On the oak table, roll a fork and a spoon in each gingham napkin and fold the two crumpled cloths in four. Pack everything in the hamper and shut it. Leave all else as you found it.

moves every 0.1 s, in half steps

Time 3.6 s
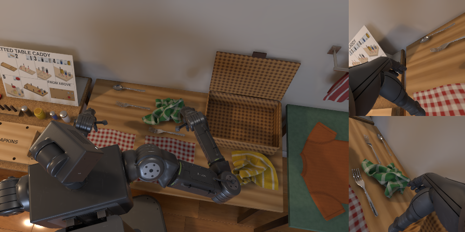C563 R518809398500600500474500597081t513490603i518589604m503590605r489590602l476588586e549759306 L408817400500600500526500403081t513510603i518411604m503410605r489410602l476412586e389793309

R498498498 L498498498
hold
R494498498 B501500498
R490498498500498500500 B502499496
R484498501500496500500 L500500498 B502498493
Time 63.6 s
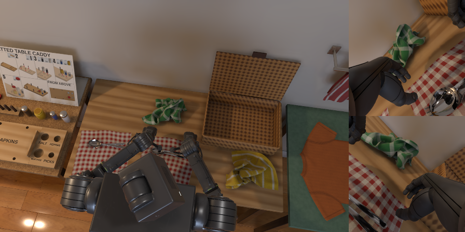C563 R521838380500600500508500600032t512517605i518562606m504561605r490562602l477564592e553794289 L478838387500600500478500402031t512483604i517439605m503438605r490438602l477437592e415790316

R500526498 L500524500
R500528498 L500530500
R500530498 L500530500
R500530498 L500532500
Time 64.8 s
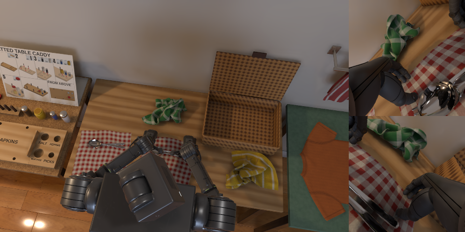C563 R521849381500600500508500600032t512517605i518562606m504561605r490562602l477564592e551794289 L478850388500600500478500402031t512483604i517439605m503439605r490438602l477437592e418791315

hold
Rt500500499
hold
Rt500506500i500494500m500496501r500496500l500496500 Lt500495500i500504500m500505500r500505500l500505500
R500500496t500505500m500496500 L500498496
R500500494i500494500m500495500r500496500 L500498494i500504500m500505500r500505500l500505500
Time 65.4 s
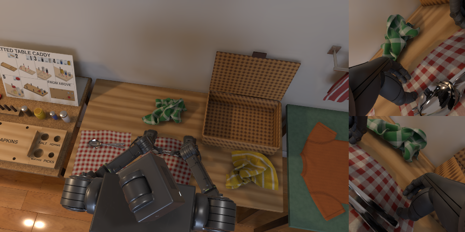C563 R521849380500600500508500600025t513521605i518558606m504558605r490560602l477561592e551794289 L478850388500600500478500402025t512480604i517442605m503442605r490442602l477440592e418791315

R500500492t500505500i500494500m500495500r500496500l500496500 L498500492t500496500i500504500m500505500r500505500l500505500
R500500492i500494500m500495500r500496500l500495500 L498500492t500496500i500504500m500505500r500505500l500505500
R500500492t500504500i500494500m500495500r500496500 L498500492i500504500m500505500r500505500l500505500
R500500492t500504500i500493500m500495500r500496500l500495500 L500498492t500496500i500504500m500505500r500505500l500505500
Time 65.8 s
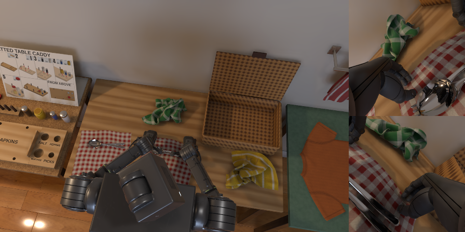C563 R521849380500600500508500600014t513525605i518552606m504553605r490555602l477556592e551794288 L478850387500600500478500402016t513475604i517446605m503448605r490447602l477446592e417791314

R498500492t500504500i500493500m500495500r500496500l500494500 L500498492t500496500i500504500m500505500r500505500l500505500
R498500490t500504500i500493499m500495500r500496500 L500500492t500496500i500504500m500505500r500505500l500505500
Rt500505500i500493499m500495500r500496500l500494500 L500500492t500496500i500504500m500505500r500505500l500505500
R500500492t500505500i500494499m500495500r500496500l500494500 L500498492t500496500i500505500m500505500r500506500l500505500
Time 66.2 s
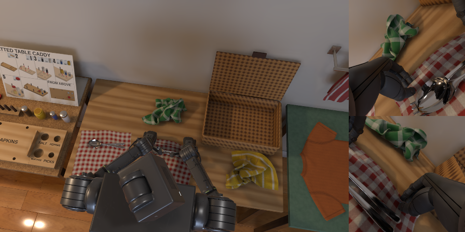C563 R521849378500600500508500600003t513530605i518544605m504547605r490550602l477550592e551794287 L478850386500600500478500402006t513471604i517451605m503453605r490453602l476452592e417791313

R500500492t500505500i500495499m500495500r500496500l500494500 L500498492t500496500i500505500m500505500r500506500l500505500
Rt500505500i500495499m500495500r500496500l500494500 L498500494t500495500i500505500m500506500r500506500l500505500
Rt500506500m500495500r500496500l500494500 Lt500494500i500505500m500506500r500505500l501505500
Rt500507499m500495499r500496500 L500500496t500494500i500505500m500505500
